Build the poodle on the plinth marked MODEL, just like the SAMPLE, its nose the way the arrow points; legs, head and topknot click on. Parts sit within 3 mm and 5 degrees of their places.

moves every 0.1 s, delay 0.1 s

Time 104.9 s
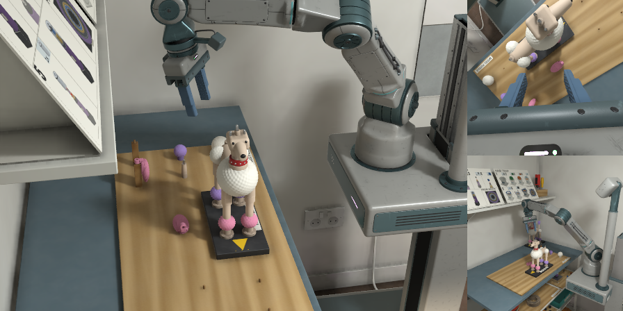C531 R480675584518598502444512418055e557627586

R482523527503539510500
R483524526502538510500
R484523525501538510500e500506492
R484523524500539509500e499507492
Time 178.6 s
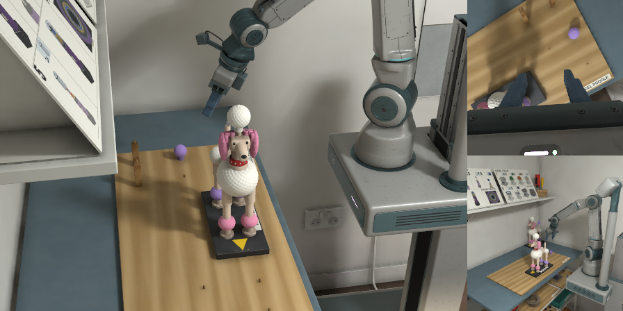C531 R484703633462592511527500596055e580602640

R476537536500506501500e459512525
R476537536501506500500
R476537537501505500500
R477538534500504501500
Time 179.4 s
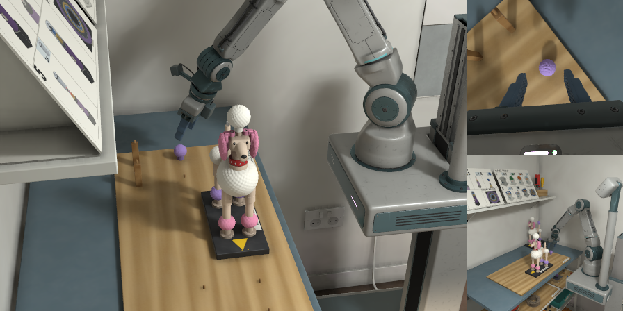C531 R466736658463592516540500592055e547616654

R497514502
R499505500
hold
hold
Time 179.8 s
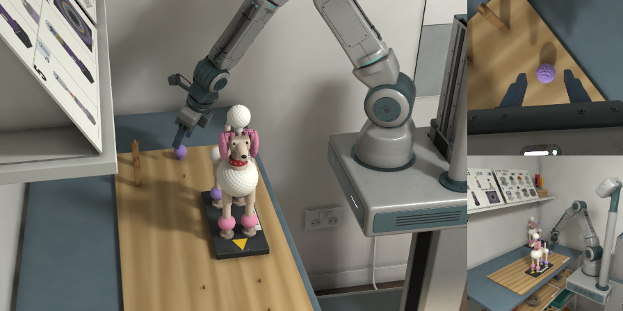C531 R465739659463592517540499592055e543618653

R498506501500501500500
R497514502
R496519503
R496519502
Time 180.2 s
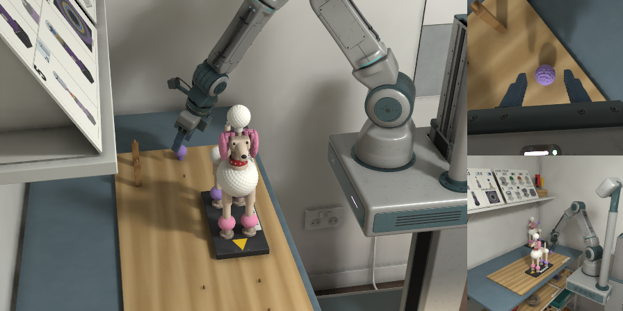C531 R464745659464592517541499591055e540621651

R498516501
R498511500
R499505500
R500501501
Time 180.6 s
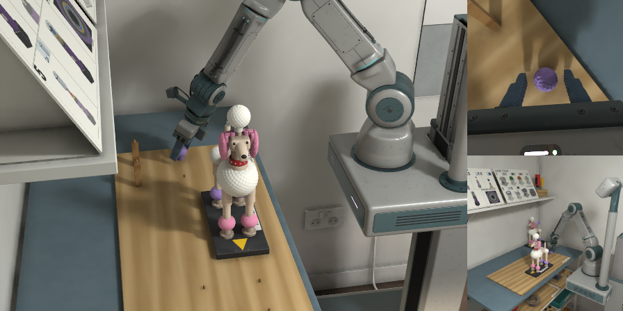C531 R463749659463592517541499591055e536624649

hold
hold
R500500500500500500460
R500500500500500500460
R500500500500500500460
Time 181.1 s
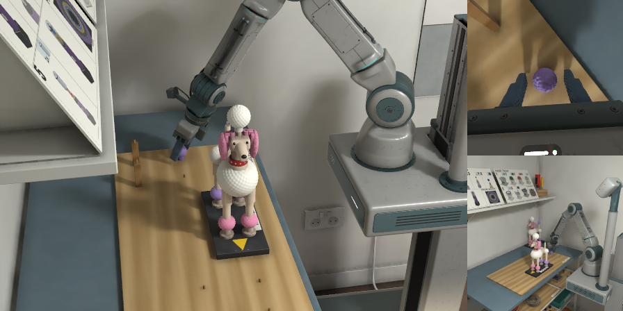C531 R463749660463591517541499591036e536624649

R500500500500500500490
R500498500500500500490
R500486500500500500490
R500472500
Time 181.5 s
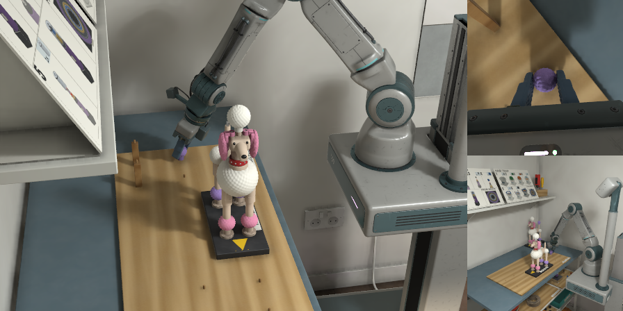C531 R463747660463592517541499591033e537623650

R503459495499499500500
R507453489499497500500
R514453480500496500500
R519457473500496500500
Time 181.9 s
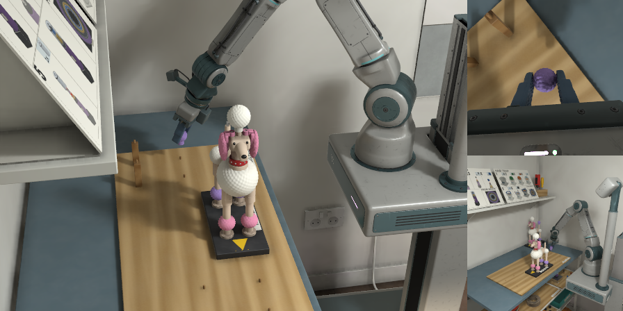C531 R465731657463591516538500592033e551614654

R522460468500496500500
R523462467500495499500
R523462467500494499500
R523461467499494499500
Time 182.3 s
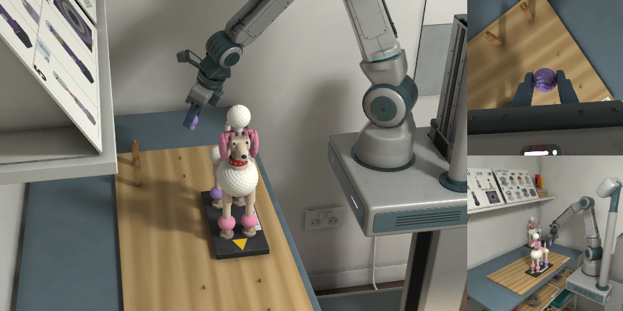C531 R475714643462592513532499595033e568606648

R523461467499494500500
R523461467500494500500
R522461466500494500500
R522461466500495500500
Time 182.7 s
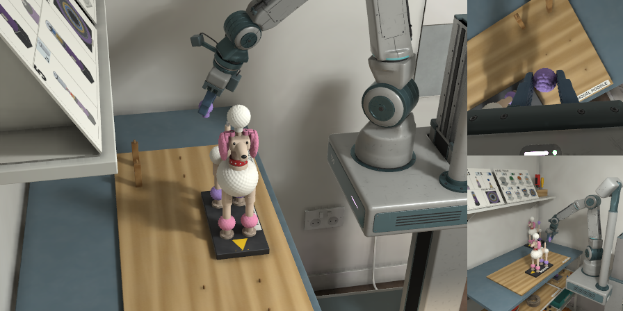C531 R485697629461591510523500597033e586602637

R523461467500495499500
R523461467500495499500
R523463466500495500500
R523469467500496500500
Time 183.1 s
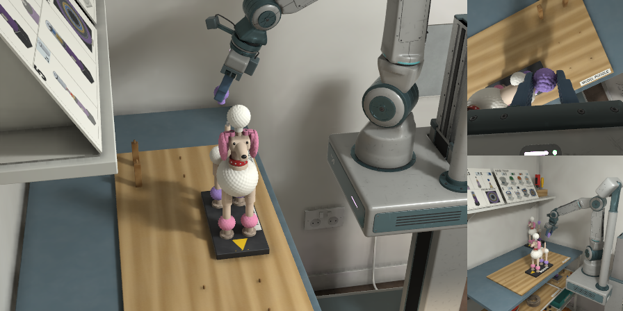C531 R497679613460592507515500599033e602602628

R519492473500496500500
R513516481
R506524490499499500500
R502519497499499500500
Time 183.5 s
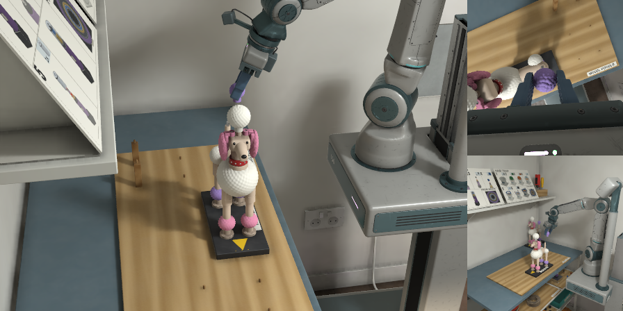C531 R503680605460592505512499599033e607602627

R500510500
hold
hold
hold
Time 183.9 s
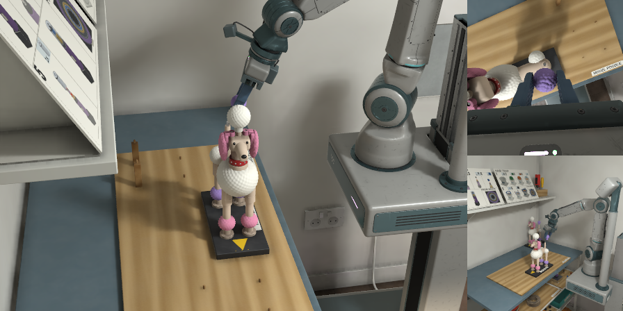C531 R503684604460592504511500599033e606602627

R496501501
R493503501
R490504501
R490504501
